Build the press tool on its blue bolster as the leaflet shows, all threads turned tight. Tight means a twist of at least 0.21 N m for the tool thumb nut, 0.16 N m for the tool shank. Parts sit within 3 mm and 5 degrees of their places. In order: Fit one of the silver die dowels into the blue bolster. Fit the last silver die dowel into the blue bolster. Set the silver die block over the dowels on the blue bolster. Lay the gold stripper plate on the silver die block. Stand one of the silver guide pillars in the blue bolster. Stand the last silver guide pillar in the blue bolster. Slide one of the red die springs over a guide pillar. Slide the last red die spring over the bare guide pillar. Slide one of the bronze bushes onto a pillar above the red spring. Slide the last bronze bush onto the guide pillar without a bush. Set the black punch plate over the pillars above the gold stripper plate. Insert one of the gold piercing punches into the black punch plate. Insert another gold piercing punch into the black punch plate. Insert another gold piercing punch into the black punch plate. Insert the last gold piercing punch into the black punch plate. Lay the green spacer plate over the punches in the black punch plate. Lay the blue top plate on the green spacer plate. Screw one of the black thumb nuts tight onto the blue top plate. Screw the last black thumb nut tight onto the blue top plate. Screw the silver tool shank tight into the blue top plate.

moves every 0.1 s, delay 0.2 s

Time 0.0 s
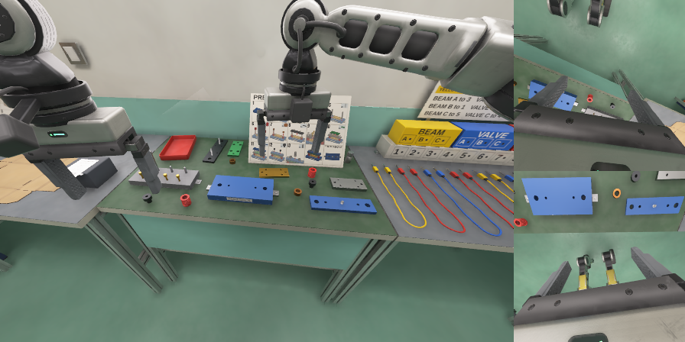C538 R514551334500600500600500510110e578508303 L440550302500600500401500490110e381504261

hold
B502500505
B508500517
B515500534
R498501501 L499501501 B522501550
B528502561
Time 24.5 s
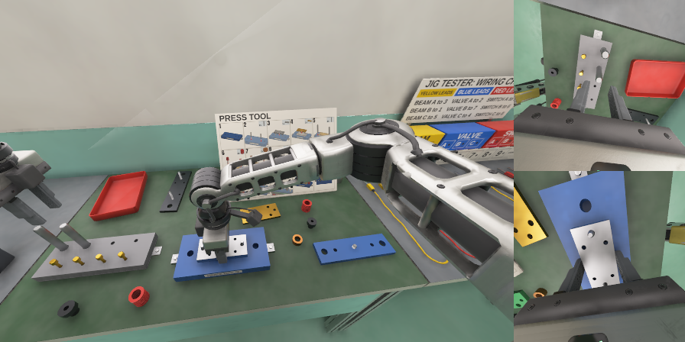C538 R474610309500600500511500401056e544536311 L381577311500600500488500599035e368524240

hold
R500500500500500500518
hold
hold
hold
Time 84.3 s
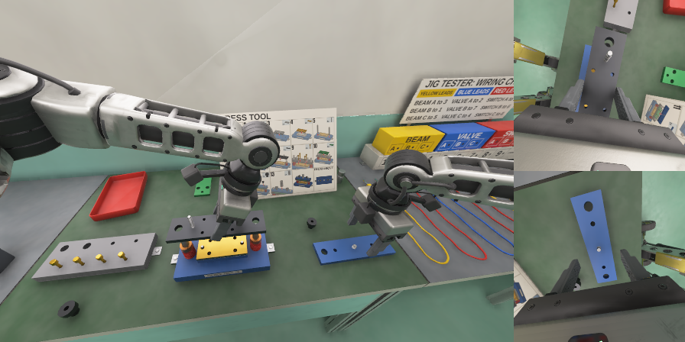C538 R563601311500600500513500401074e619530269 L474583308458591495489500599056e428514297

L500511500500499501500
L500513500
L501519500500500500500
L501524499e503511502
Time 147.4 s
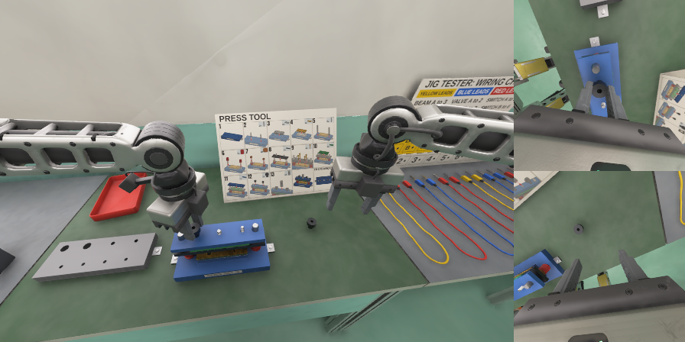C538 R549580317500600500599500486068e611526281 L461586307500600499547500588026e394521283

L499499501501557500500
L499499501501557500500
L499499502501557500500e500500500
L499499502501557500500
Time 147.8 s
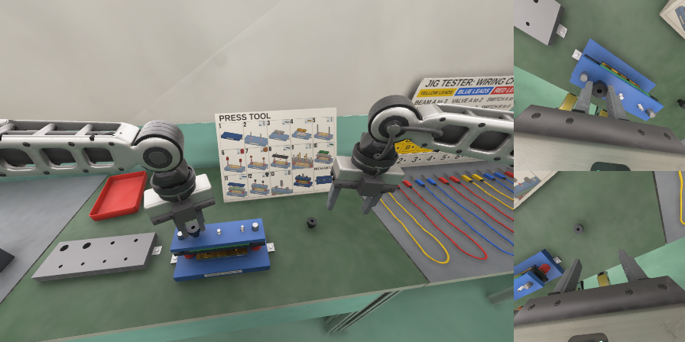C538 R549580317500600500599500486068e612526281 L461586307500600500597500525026e394522283

L500499502501557500500
L500499502501557500500
L500499501501553500500e501499500
L500499501501533500500
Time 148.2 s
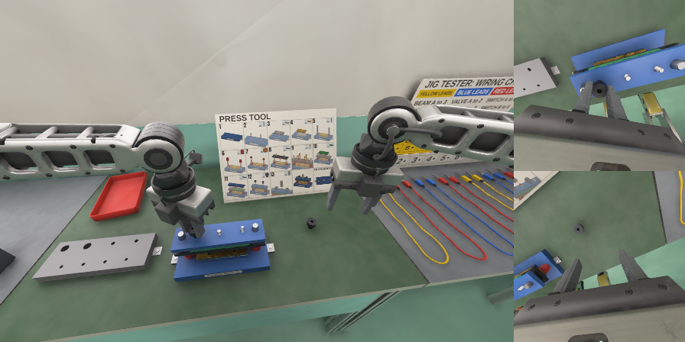C538 R549580317500600500599500486068e612526281 L461586307500600500577500436026e394523283

L500499501500512500500
L500499501500502500500
hold
L500499501501500500510
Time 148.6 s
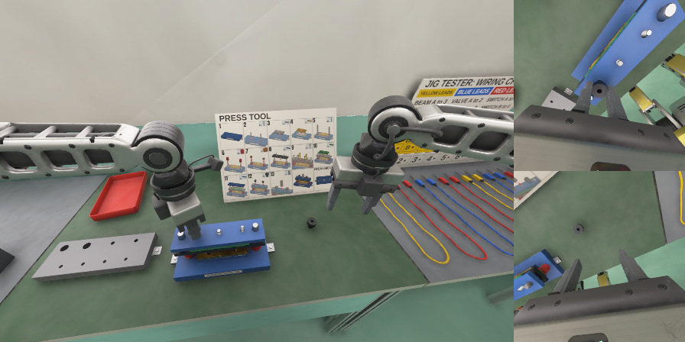C538 R549580317500600500599500486068e612526281 L461586307500600499555500416026e394522283

L500499501501500500509
hold
hold
L500500500500496500500
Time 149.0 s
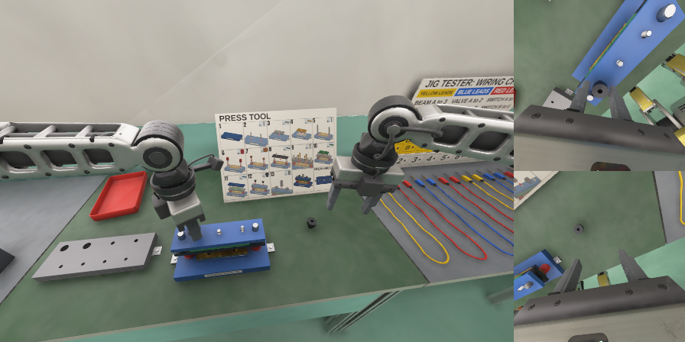C538 R549580317500600500599500486068e612526281 L461586307500600500554500416035e393522283

L500500500500477500500
L500500500500456500500
L500500500500445500500e500498500
L500500500500443499500
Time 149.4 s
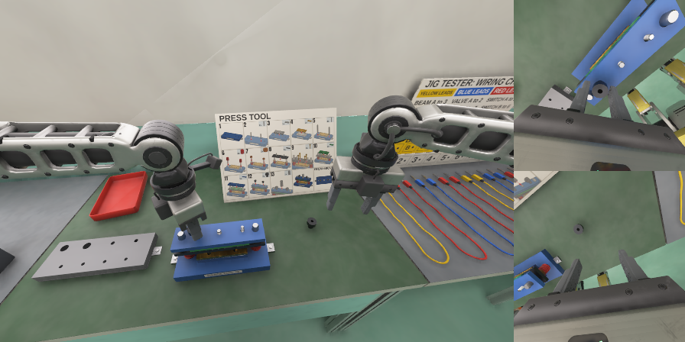C538 R549580317500600500599500486068e612526281 L461586307500600500579500438035e394522283

L501500500500443499500e501497500
L500500500500443500500
L500500500500444500500
L500500499500444500500e501496500
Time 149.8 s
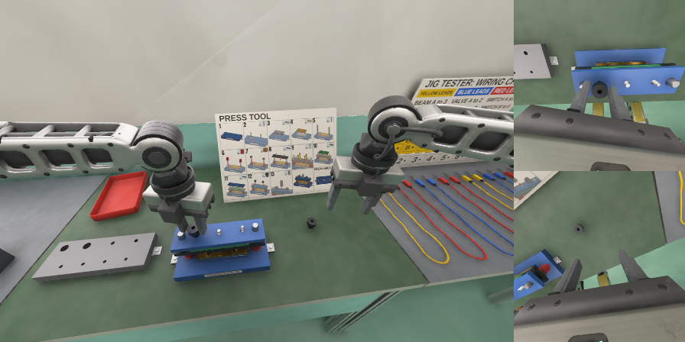C538 R549580317500600500599500486068e612526281 L461586307500600500599500517035e394521283

L500500499499443500500
L500500500499443500500
L500500501500443500500
L500500500500443500500e501496500
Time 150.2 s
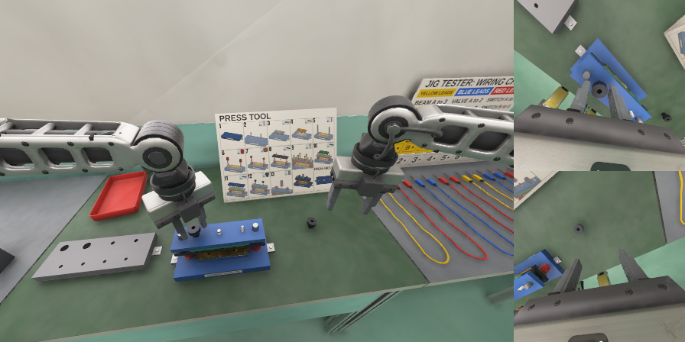C538 R549580317500600500599500486068e611526281 L461586307500600500554500584035e394520283

L500500500500443500500
L500500500500443500500
L500501500500444500500e501497500
L500500500500444500500
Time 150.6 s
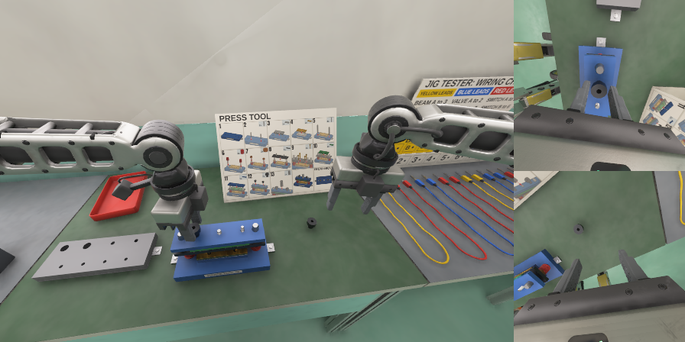C538 R549580317500600500599500486068e611526281 L461586307500600500483500599035e394520283

L500500500500443500500
L500500500500443500500e501496500
L500500500500443500500
L500499500500443500500
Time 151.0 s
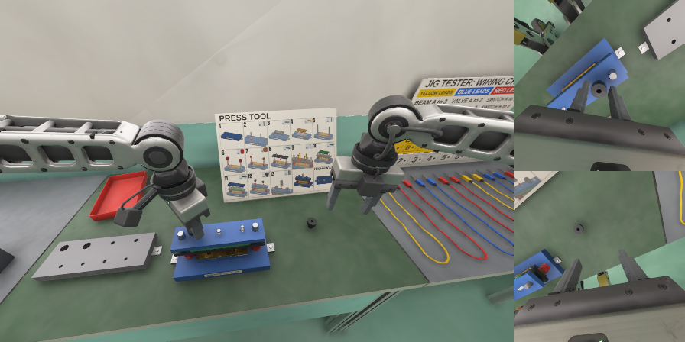C538 R549580317500600500599500486068e612526281 L461586307500600500416500554035e394518283

L500500500500443500500e501496500
L500500500500443500500
L500500500500444500500
L500500500500444500500e499496499
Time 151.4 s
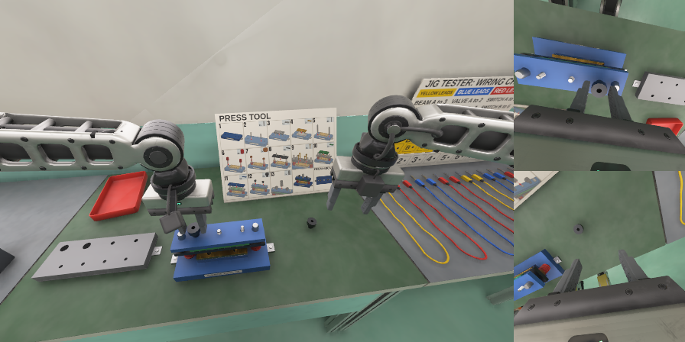C538 R549580317500600500599500486068e612526281 L461586307500600500404500474035e395517283

L500500500500443500500
L500500500500447500500
L500500500500466500500
hold
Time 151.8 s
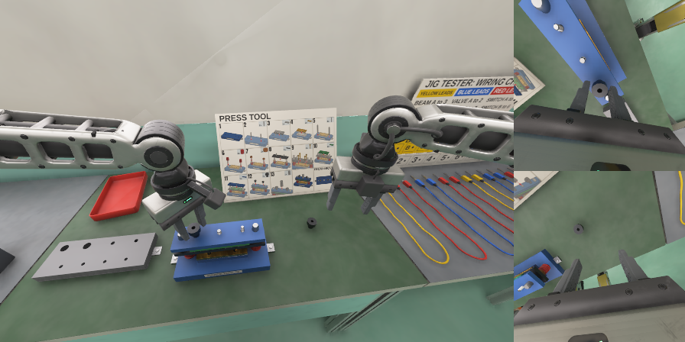C538 R549580317500600500599500486068e612526281 L461586307500600500454500411035e395516283

hold
hold
L500500500500500500483
hold
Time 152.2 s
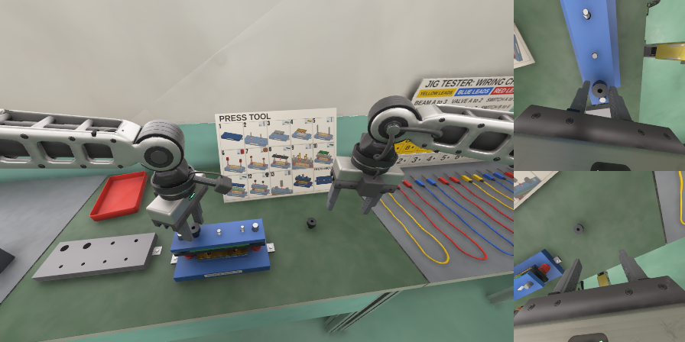C538 R549580317500600500599500486068e612526281 L461586307500600500473500404035e395516283

hold
hold
L500500500500513499500e500498499
L500500500500535499500
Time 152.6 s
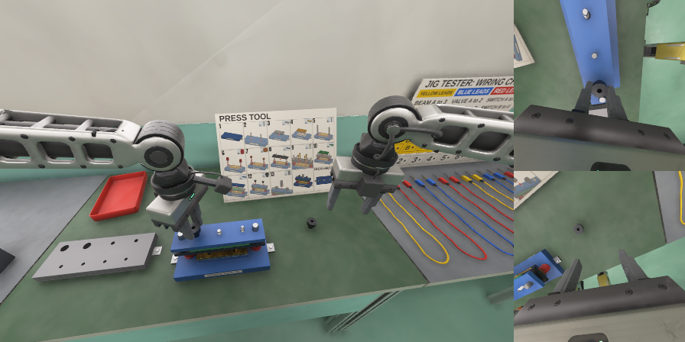C538 R549580317500600500599500486068e612526281 L461586307500600500473500404026e395516283

L500500500500551500500
L500500500500556500500
L500500500500556500500e499502500
L500500500500556500500
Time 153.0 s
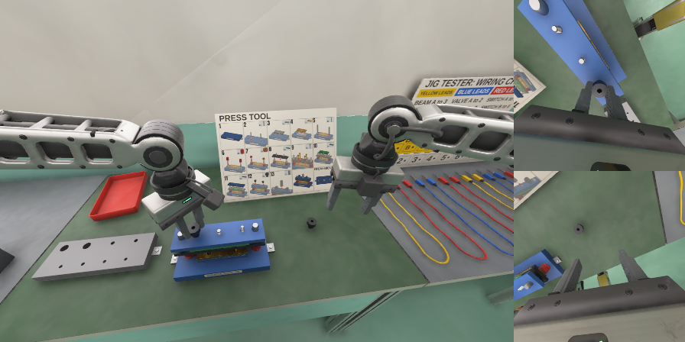C538 R549580317500600500599500486068e612526281 L461586307500600500415500448026e395517283

L500500500500557500500
L500500500500557500500e499502500
L500500500500557500500
L499500500500557500500
